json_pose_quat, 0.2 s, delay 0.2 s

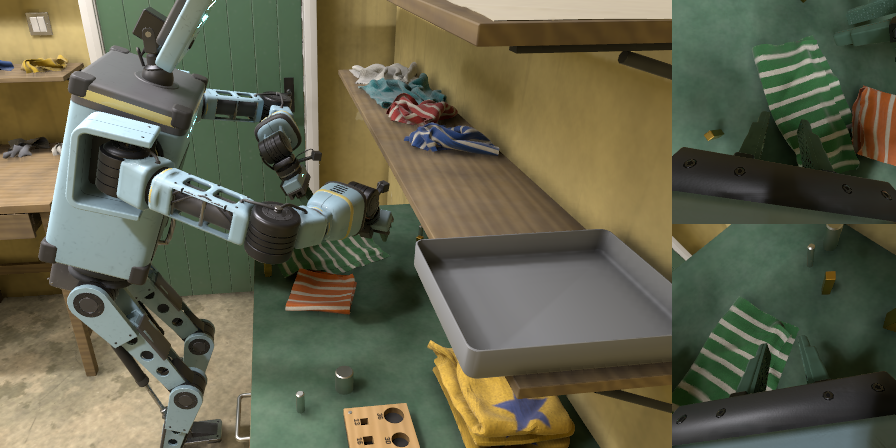R 611 -47 889, 31 54 -79, 87 -49 0, 36. L 451 58 921, 49 -9 -87, -18 -98 0, 36. Base. Camera 373 -1305 1600, 9 88 -47, 99 -10 0
{"right": {"position": [0.611, -0.047, 0.889], "rotation": [0.163, -0.816, -0.477, -0.283], "gripper": 0.036}, "left": {"position": [0.451, 0.058, 0.921], "rotation": [0.021, 0.962, -0.089, 0.255], "gripper": 0.036}, "base": [0.000, 0.000, 0.000]}

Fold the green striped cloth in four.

{"right": {"position": [0.613, -0.045, 0.886], "rotation": [0.180, -0.796, -0.501, -0.289]}, "left": {"position": [0.468, 0.069, 0.918], "rotation": [0.052, 0.947, -0.161, 0.273]}}
